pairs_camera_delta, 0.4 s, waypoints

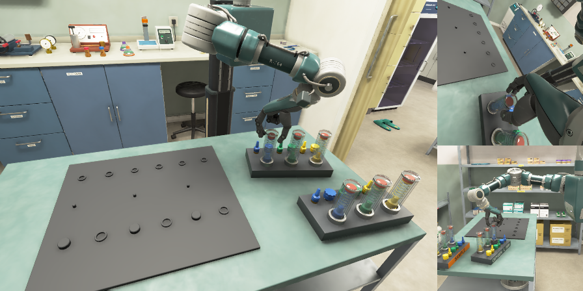R 157 -29 688, -3 82 57, -81 -36 47, 42, tips 15 18 124, 23 76 126, 6 75 125, -10 40 66, -22 40 60. Base. Camera 501, 4 -82 -57

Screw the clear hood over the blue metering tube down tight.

position x=+1 y=+0 z=+1 rotation rx=+0.0 ry=+1.0 rz=+0.7 grip=-12 thumb thumb_x=+0 thumb_y=+5 thumb_z=+0 index index_x=+0 index_y=-7 index_z=+0 middle middle_x=+0 middle_y=-6 middle_z=+0 little little_x=+0 little_y=+0 little_z=+0 | base forward=+0 left=+0 turn_left=+0.0
